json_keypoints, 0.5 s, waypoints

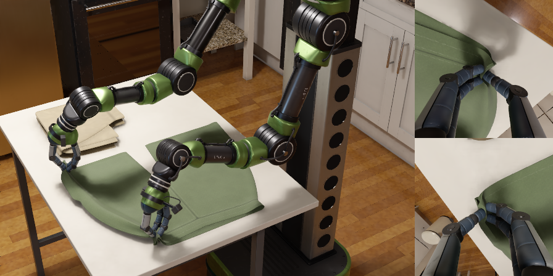R 747 -146 52, 6 -1 -100, -94 32 -6, 0, tips 0 -5 146, 12 11 147, -12 10 147. L 633 248 32, 7 1 -100, 93 36 6, 0, tips 0 7 145, 12 -8 146, -12 -7 147. Base. Camera 1206 1531 1287, -42 -72 -56, -86 50 0
{"right": {"points": [739.4, -145.5, 171.4, 756.6, -149.7, 52.3, 737.7, -143.2, 51.0], "thumb": [0.0, -4.8, 145.7], "index": [11.5, 11.2, 146.7], "middle": [-11.5, 10.1, 146.6]}, "left": {"points": [624.9, 247.8, 152.2, 642.0, 252.0, 33.1, 623.4, 244.9, 31.8], "thumb": [0.0, 7.0, 145.1], "index": [11.5, -8.2, 146.3], "middle": [-11.5, -7.2, 146.8]}, "base": [0.0, 0.0, 0.000]}

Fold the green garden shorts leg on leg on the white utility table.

{"right": {"points": [695.8, -145.8, 236.0, 724.3, -149.4, 119.1, 705.6, -142.9, 116.0], "thumb": [0.0, 24.8, 126.3], "index": [11.5, -12.3, 135.0], "middle": [-11.5, -13.2, 134.9]}, "left": {"points": [600.3, 247.4, 181.9, 629.0, 251.9, 65.0, 610.6, 244.8, 61.9], "thumb": [0.0, -21.4, 126.9], "index": [11.5, 13.2, 135.1], "middle": [-11.5, 15.8, 134.6]}, "base": [0.2, -0.2, 0.000]}
